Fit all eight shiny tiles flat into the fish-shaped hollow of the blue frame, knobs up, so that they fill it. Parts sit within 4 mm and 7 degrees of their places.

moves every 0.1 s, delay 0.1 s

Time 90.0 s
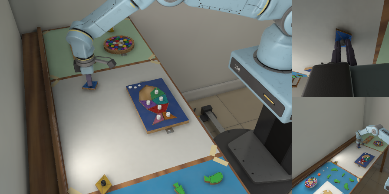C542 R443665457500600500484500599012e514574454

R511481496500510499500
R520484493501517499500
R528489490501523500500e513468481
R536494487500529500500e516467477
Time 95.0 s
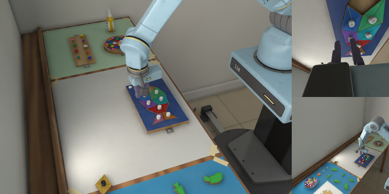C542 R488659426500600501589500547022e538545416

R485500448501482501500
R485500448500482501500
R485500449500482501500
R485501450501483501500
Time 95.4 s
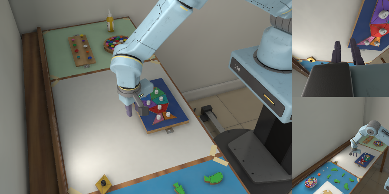C542 R481659403499600502573500569022e540552406

R485501449500483501500
R485501449500482501500
R484500449500482501500
R485500449500483501500
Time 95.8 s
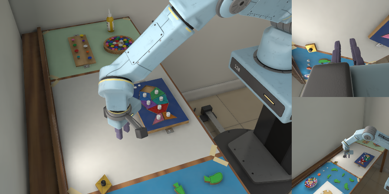C542 R475659380497600502552499586022e539563398

R485500450500483501500
R486501454500484501500
R488503459499486501500
R490505468499489501500
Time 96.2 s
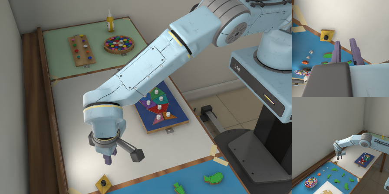C542 R468659357496600502527499596022e537580393

R493507479500492501500
R496508488500495500500
R498506495
R499505499
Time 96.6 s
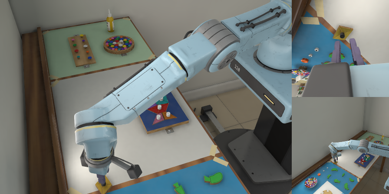C542 R466662351495600502518499598022e535591393

hold
hold
hold
R499505501
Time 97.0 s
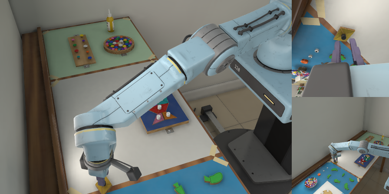C542 R466663351495600501519500598022e535592393

R498511501
R498513501
R499510500
R500506500
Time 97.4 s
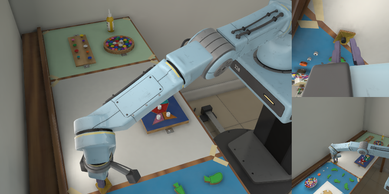C542 R465667351495600501519499598022e534596393

hold
hold
R500494500
R500488500
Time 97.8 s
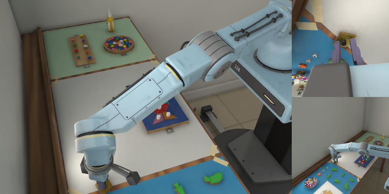C542 R465668351495600501519499598022e534596393

R500487499
R501492499
R501495499
R501496500
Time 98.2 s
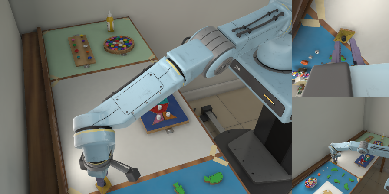C542 R465663351495600501519499598022e534593393

R500499500
hold
hold
hold
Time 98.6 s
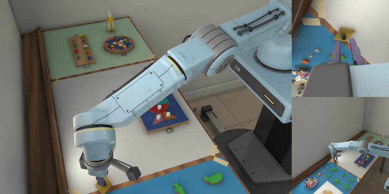C542 R466663351495600501519500598022e534592393

R499506501
R498512501
R499513501
R500510500
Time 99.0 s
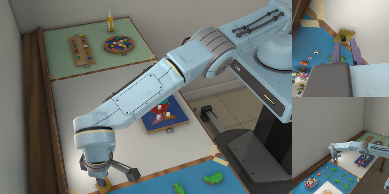C542 R465667351495600501519499598022e534596394

R500506500
hold
R500500500
hold
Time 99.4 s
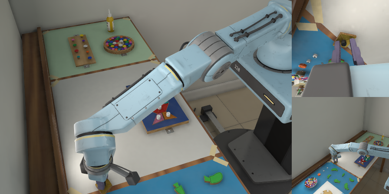C542 R465668351495600501519500598022e534597394

R500500500500500500488
hold
hold
hold
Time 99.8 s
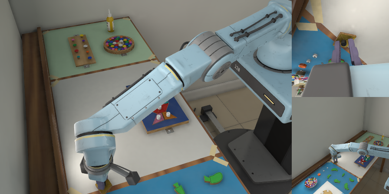C542 R465668351495600501519500598012e534597394

R500499500
R500493500
R500487501500501500497
R502483506500503500500
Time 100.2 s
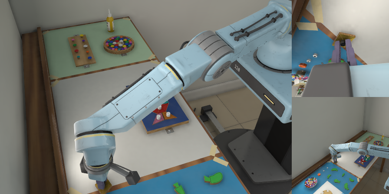C542 R465665351495600501519500598012e534594394

R505482514500505500500
R507484524500508500500
R510489533500511500500
R512494541500515500500
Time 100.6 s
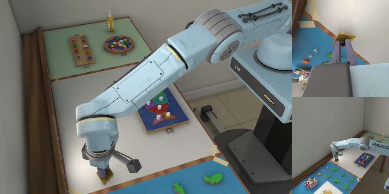C542 R467660359495600502528500596012e537575395

R514497546501517500500
R515499550501518500500
R516500553500519500500
R517500555500519499500
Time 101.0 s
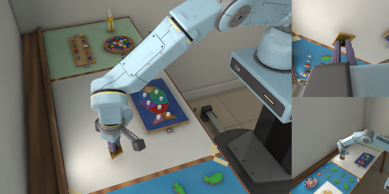C542 R475658383495600502556501583012e540559400

R516500554501519499500
R516500554501519500500
R517500555501520500500
R516500554500519499500
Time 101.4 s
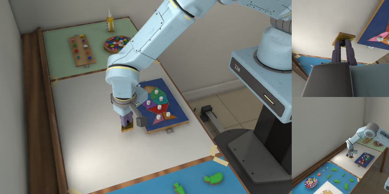C542 R482658407496600504578500563012e540549408

R516500554500519499500
R516499554501520500500
R516499553501519500500
R515500551500518500500
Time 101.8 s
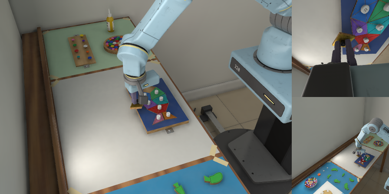C542 R489658431498600505593500538012e538543418

R513500546500516500500
R511501536500513500500
R509502527500510499500
R505505518500506499500
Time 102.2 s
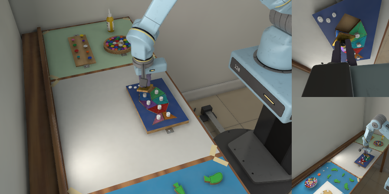C542 R494659448499600505598500518012e536540427

R503508510501504500500
R501509504
R500507501
R500506501
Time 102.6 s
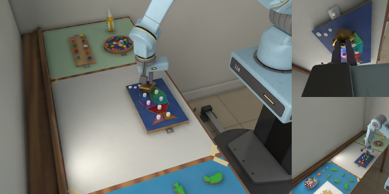C542 R495662450499600506599500514012e534542429

R500504500
R500502499
R500501499
hold
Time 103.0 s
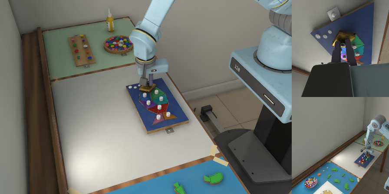C542 R495663450499600506599500514012e533543429

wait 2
R500501501
R501503501
R501504500
R501504500
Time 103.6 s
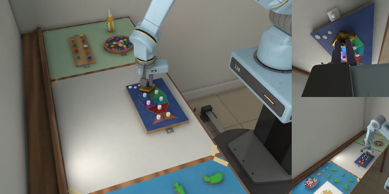C542 R495664451499600506599500514012e533544429

R500505500
R500505500
R500504500
R500502500
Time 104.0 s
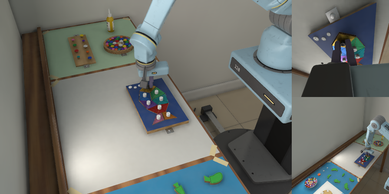C542 R495666450499600506599500514012e532545430

R500501500
hold
hold
R500501500500500500510
hold
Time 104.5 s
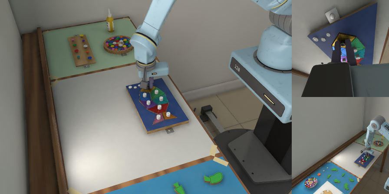C542 R496667450499600506599500514013e532545430

hold
hold
R500498500
R499491500
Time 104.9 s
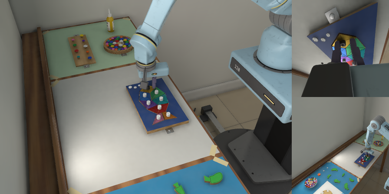C542 R496667450499600506599500514022e532545430

R498482500
R499470500
R500460500
R500454500
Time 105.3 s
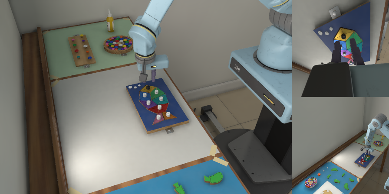C542 R495654450499600506599500514022e538537428

R500455500
R500466500
R500478500
R499490500
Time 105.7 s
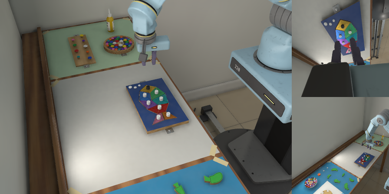C542 R495639450499600505599500514022e547528427

hold
hold
hold
hold
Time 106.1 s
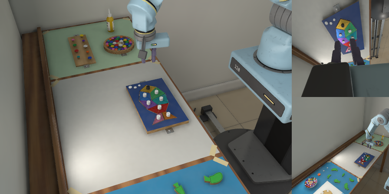C542 R495638451499600506599500514022e547528427

hold
hold
hold
hold
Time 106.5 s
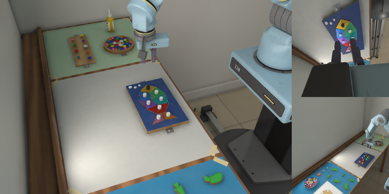C542 R495638451499600506599500514022e547528427

done
